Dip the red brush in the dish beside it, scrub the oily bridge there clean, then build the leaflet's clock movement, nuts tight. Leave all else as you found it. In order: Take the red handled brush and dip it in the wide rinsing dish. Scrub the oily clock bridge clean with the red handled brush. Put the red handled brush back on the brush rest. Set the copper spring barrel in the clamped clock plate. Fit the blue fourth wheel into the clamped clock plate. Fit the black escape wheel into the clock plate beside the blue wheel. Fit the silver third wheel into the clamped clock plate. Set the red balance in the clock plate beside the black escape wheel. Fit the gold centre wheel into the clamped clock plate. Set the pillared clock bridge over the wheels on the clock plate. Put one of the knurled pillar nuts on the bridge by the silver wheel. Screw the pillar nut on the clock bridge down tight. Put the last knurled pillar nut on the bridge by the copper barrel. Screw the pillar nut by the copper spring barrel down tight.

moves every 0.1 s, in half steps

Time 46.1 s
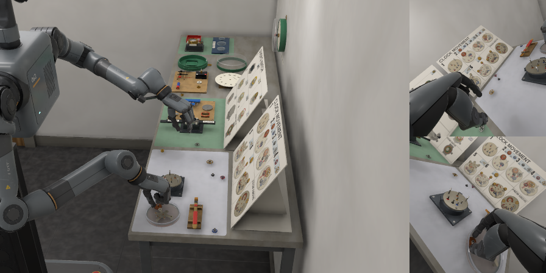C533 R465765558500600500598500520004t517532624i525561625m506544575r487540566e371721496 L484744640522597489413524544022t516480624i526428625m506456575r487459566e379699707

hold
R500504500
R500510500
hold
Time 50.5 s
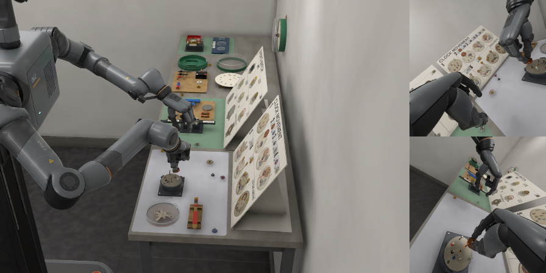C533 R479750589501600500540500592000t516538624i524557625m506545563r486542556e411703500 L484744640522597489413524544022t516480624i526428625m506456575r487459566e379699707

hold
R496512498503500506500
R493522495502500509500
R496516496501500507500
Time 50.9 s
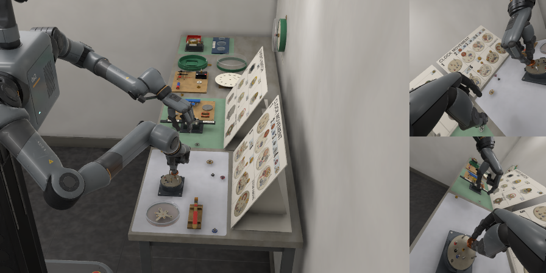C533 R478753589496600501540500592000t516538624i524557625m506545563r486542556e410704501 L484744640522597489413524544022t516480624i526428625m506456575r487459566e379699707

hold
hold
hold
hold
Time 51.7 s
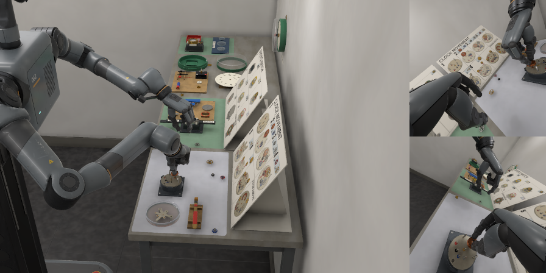C533 R478754589495600502540500592000t516538624i524557625m506545563r486542556e410704501 L484744640522597489413524544022t516480624i526428625m506456575r487459566e379699707

R503506500501500501500
R501506501503500503500
R500506500
hold
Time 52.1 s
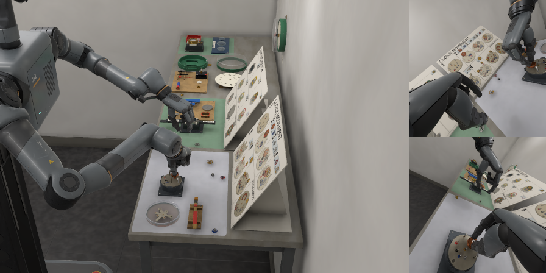C533 R478755589494600504540499592000t516537624i524557625m506545563r486542556e410704501 L484744640522597489413524544022t516480624i526428625m506456575r487459566e379699707

R500504500
hold
hold
hold
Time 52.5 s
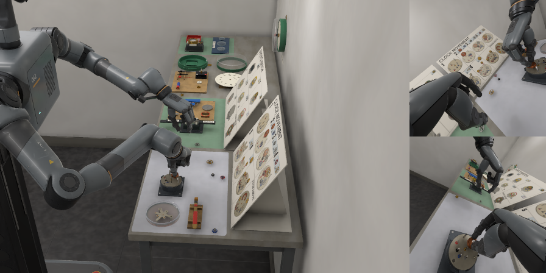C533 R478755589494600504540499592000t516537624i524557625m506545563r486542556e410704501 L484744640522597489413524544022t516480624i526428625m506456575r487459566e379699707

hold
R500504500
R500508500
R499512499
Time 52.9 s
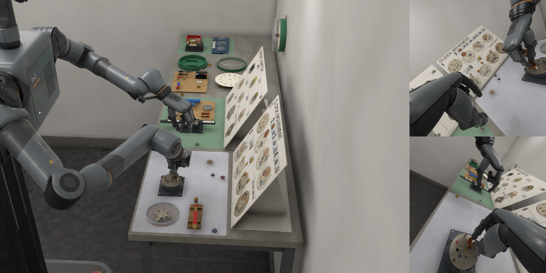C533 R478756589494600504540499592000t516537624i524557625m506545563r486542556e410705502 L484744640522597489413524544022t516480624i526428625m506456575r487459566e379699707

R499510499
R500506500
hold
hold
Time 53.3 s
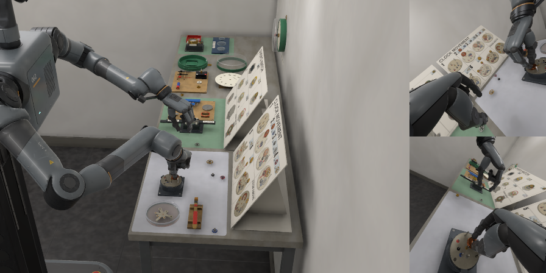C533 R478758589494600504540499592000t516537624i524557625m506545563r486542556e410705502 L484744640522597489413524544022t516480624i526428625m506456575r487459566e379699707

hold
Rt502506498i500494497m500499501r500500501
Rt502502499i500497499m500499505r500499504
Rt501497500i500501500m500500506r500499505
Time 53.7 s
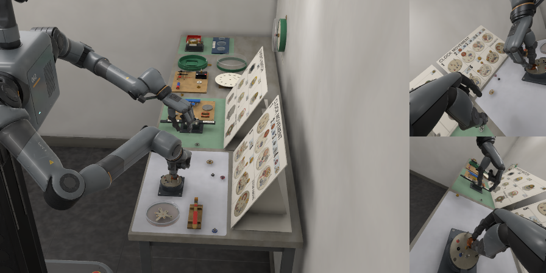C533 R478758589494600504540499592000t516537623i524557625m506544566r487542559e410705502 L484744640522597489413524544022t516480624i526428625m506456575r487459566e379699707

Rt501495500i500503500m500499508r500497507
Rm500499507r500498507
Rr500500505
hold
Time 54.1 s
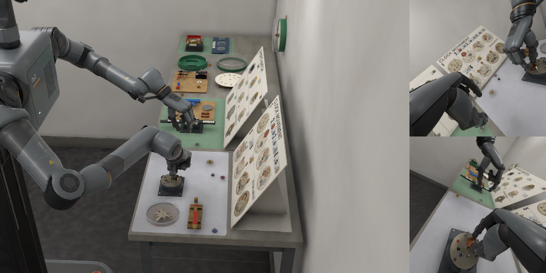C533 R478758589494600504540499592003t517532624i525560625m506543574r487540566e410705502 L484744640522597489413524544022t516480624i526428625m506456575r487459566e379699707

hold
hold
hold
R500494500
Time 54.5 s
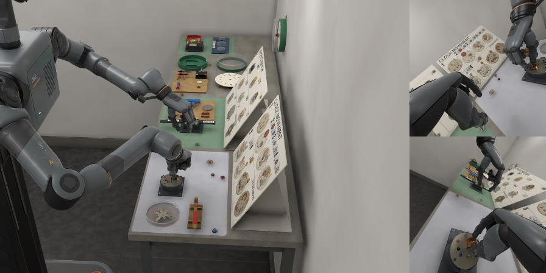C533 R478758589494600504540499592003t517532624i525560625m506543575r487541567e410705502 L484744640522597489413524544022t516480624i526428625m506456575r487459566e379699707

R500482500
R500470500
R500464500
R500470500
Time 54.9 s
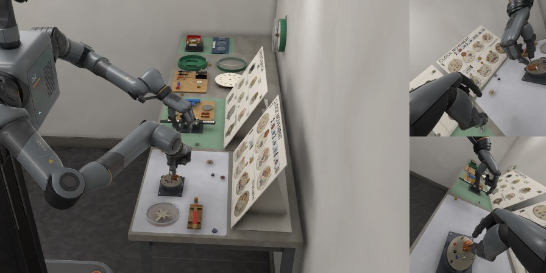C533 R479751589494600504540499592003t517532624i525560625m506543575r487541567e411703501 L484744640522597489413524544022t516480624i526428625m506456575r487459566e379699707

hold
R500496500
hold
hold
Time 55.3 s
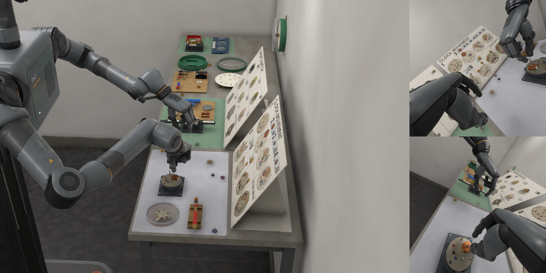C533 R478750589494600504540499592003t517532624i525560625m506543575r487541567e411703500 L484744640522597489413524544022t516480624i526428625m506456575r487459566e379699707

hold
R510496478500510492500t500499500i500501500
R519492456502522485500
R520494444504524478500
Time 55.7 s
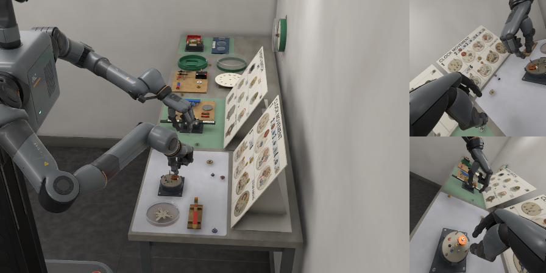C533 R482749583502600505549495587004t517532623i525561625m506543575r487541567e408703497 L484744641522597489413524544022t516480624i526428625m506456575r487459566e379699707

R522498443506522473500
R522502443507520472500
R524504443509520471500
R527506438509522474500
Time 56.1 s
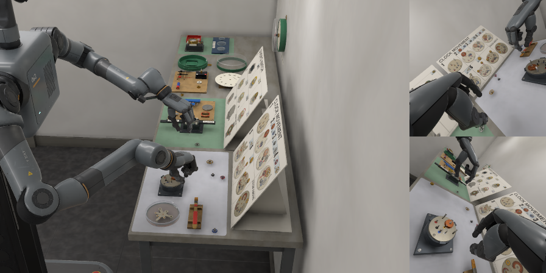C533 R488749571524597509559478577004t517532623i525561625m506543575r487541567e396707490 L484744640522597489413524544022t516480624i526428625m506456575r487459566e379699707

R531506432510524478500
R537510421508526488500
R543512416506528500500
R544512423504526513500
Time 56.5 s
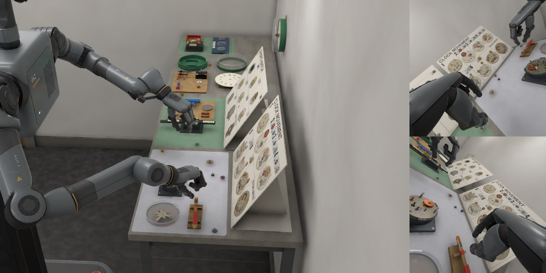C533 R496751554531595509572471563004t517532623i525561625m506543575r487541567e388710488 L484744640522597489414524544022t516480624i526428625m506456575r487459566e379699707

R541512431502524523500
R537510440498522528500
R534512445497522530500
R533516444496522528500
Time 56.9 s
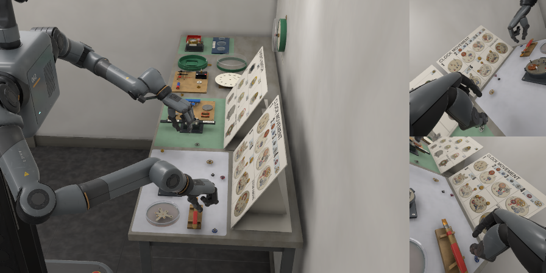C533 R504754540512599504586488550004t517531623i525561625m506543575r487541567e395706489 L484744640522597489413524544022t516480624i526428625m506456575r487459566e379699707

R531522445494522527500
R525528456495520518500
R517532468497518508500
R508522485498510504500
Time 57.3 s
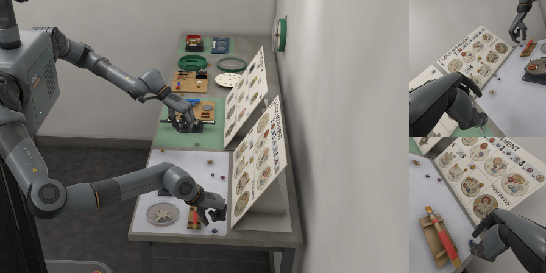C533 R508760531500600501593500537004t517531623i525561625m506543575r487541567e402704492 L484744640522597489413524544022t516480624i526428625m506456575r487459566e378699707

R503506495
hold
hold
hold
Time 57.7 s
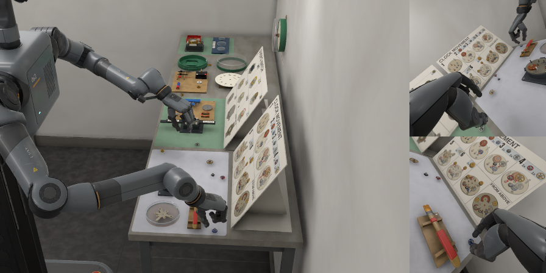C533 R509761531500600500593500537004t517531623i525561625m506543575r487541567e402704493 L484744640522597489413524544022t516480624i526428625m506456575r487459566e379699707

R510510499
R520520498499500499500
R517524498
R507522499
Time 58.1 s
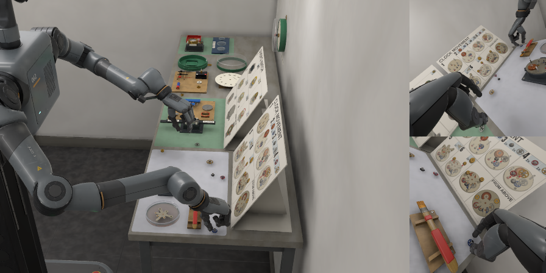C533 R512765531500600500593500537004t517531623i525561625m506543575r487541567e404705495 L484744640522597489413524544022t516480624i526428625m506456575r487459566e379699707

R500518500
R499514499
hold
hold
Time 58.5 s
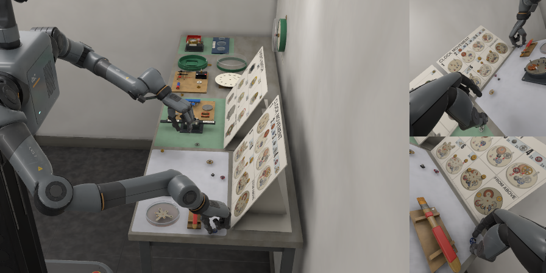C533 R512767531500600500593500537004t517532623i525561625m506543575r487541567e404706496 L484744640522597489413524544022t516480624i526428625m506456575r487459566e379699707

hold
hold
hold
R500502500
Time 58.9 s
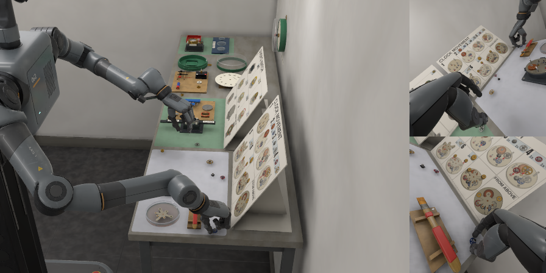C533 R512767531500600500593500537004t517531623i525561625m506543575r487541567e404706496 L484744640522597489413524544022t516480624i526428625m506456575r487459566e379699707

R500504500
hold
hold
hold
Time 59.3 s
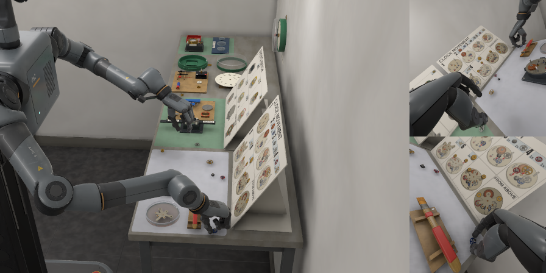C533 R512767531500600500593500537004t517531623i525561625m506543575r487541567e405706496 L484744640522597489413524544022t516480624i526428625m506456575r487459566e379699707

hold
hold
R500500500t500505500i500496500
R503498500
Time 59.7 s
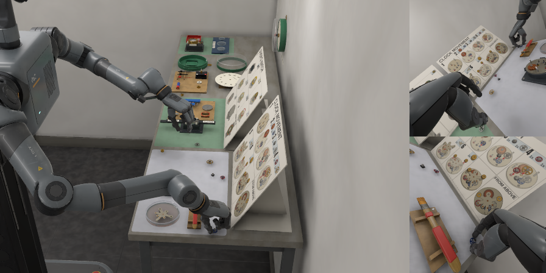C533 R512767531500600500593500537002t517533624i525560625m506543575r487541567e405706496 L484744640522597489413524544022t516480624i526428625m506456575r487459566e379699707

R503498500t500505500i500495500
Rt500504500i500495500
Rt500504500i500495500
Rt500501500i500498500
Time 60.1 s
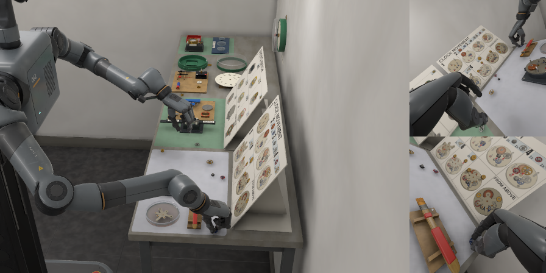C533 R512767531500600500593500537000t517537624i524556626m506543575r487541567e405706496 L484744640522597489413524544022t516480624i526428625m506456575r487459566e379699707

Rt501504498i500496498m500500499r500500499
R500500500t501505498i500495497m500500497r500500497
Rt501507498i499493498
R500498500m500500497r500500497
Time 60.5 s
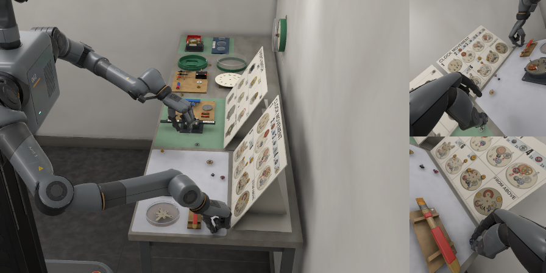C533 R512767531500600500593500537000t516538623i524555625m506543572r487541564e405706496 L484744640522597489413524544022t516480624i526428625m506456575r487459566e379699707

R500496500m500500497r500500497
R500494500m500500497
R499488501t502505499i500495498m500500497r500501498
R494476508501494499500t502504499
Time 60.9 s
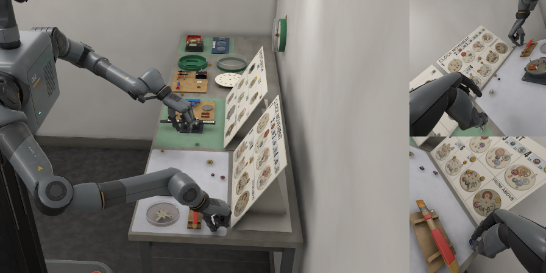C533 R512765531500600500593500537000t516538623i524554625m506543568r487541561e405705496 L484744640522597489413524544022t516480624i526428625m506456575r487459566e379699707

R486468518502488496500i500496498m500501500e488490478
R473466533501482486500e473496470
R458468546501478477500m500500501
R452476551503478473500
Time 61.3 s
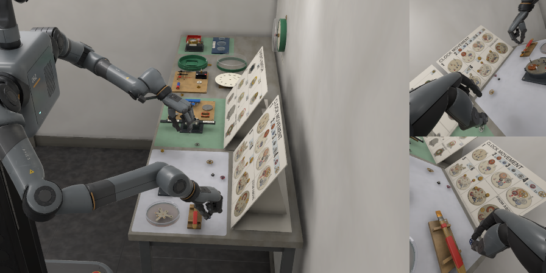C533 R505758539513599502586488550000t516538623i524555625m506544569r487542561e399705490 L484744640522597489413524544022t516480624i526428625m506456575r487459566e379699707

R455482551502478472500
R455484554500478470500t502505499
R451486560499478472500i499495498m500500499
R445486568497474479500t502506498i499494498
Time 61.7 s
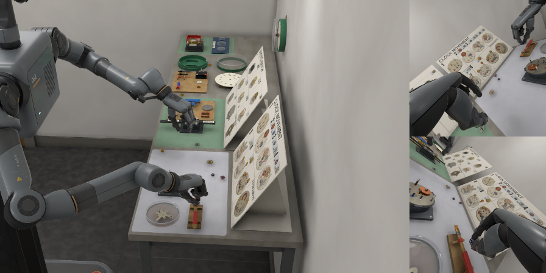C533 R496754551533594505572472564000t516538624i524554625m506544568r487542561e387710488 L484744640522597489413524544022t516480624i526428625m506456575r487459566e379699707

R442486576493472490500r500500499
R446488575490472504500m500500499
R452490570489474518500
R460492560490478525500
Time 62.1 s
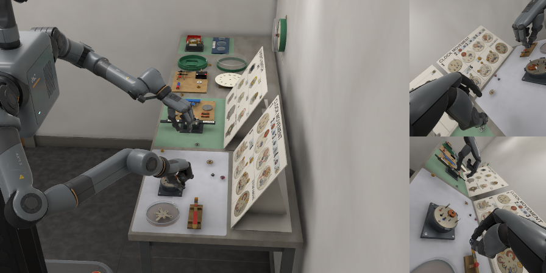C533 R484752567527596504559480579000t516538623i524555625m506544567r487542560e389708487 L484744640522597489413524544022t516480624i526428625m506456575r487459566e379699707

R463494555491478529500
R465496553491478532500
R466496552493478531500
R468500548496476522500
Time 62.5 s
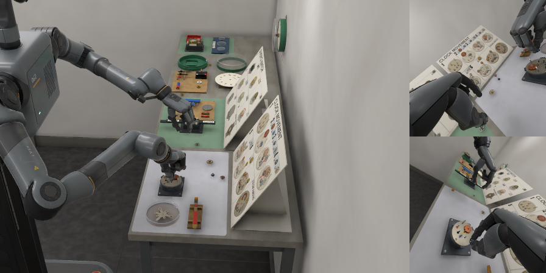C533 R475751578505600501547497588000t516538623i524554625m506544567r487542560e401703490 L484744640522597489413524544022t516480624i526428625m506456575r487459566e379699707

R472504541498478515500
R482504524500486508500
hold
R500500500500500500500
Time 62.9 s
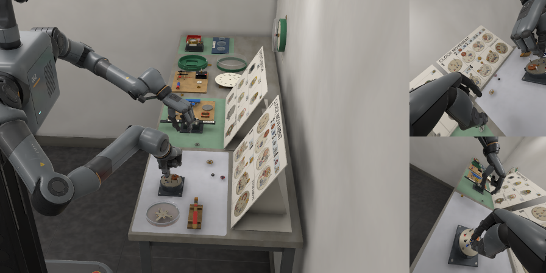C533 R472752583500600500539500592000t516538623i524554625m506544567r487542560e405701492 L484744640522597489413524544022t516480624i526428625m506456575r487459566e379699707

hold
Rt503505499
hold
hold
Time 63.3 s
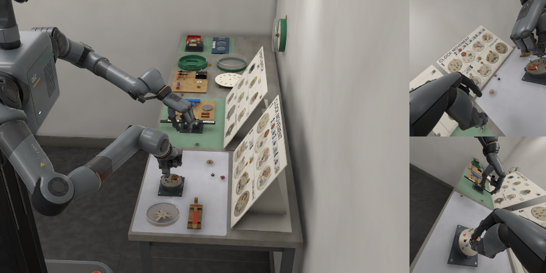C533 R472752583500600500540500592000t517537624i524554625m506544567r487542560e406702493 L484744640522597489413524544022t516480624i526428625m506456575r487459566e379699707

R499514499
R497526497
R499520499
hold
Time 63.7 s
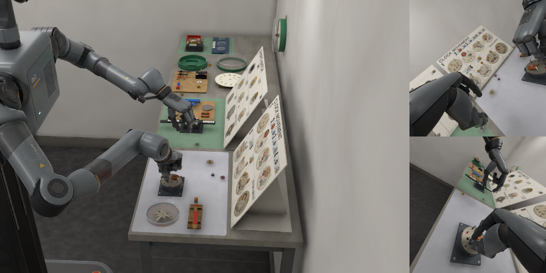C533 R472756582500600500540500592000t517537624i524554625m506544567r487542560e405703493 L484744640522597489413524544022t516480624i526428625m506456575r487459566e379699707

hold
hold
hold
hold
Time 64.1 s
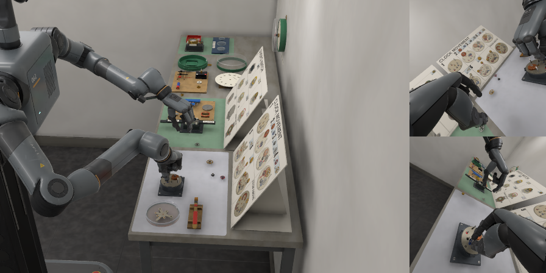C533 R472756582500600500540500592000t517537624i524554625m506544567r487542560e405703493 L484744640522597489413524544022t516480624i526428625m506456575r487459566e379699707

hold
R500502500
R501504501
R501506501
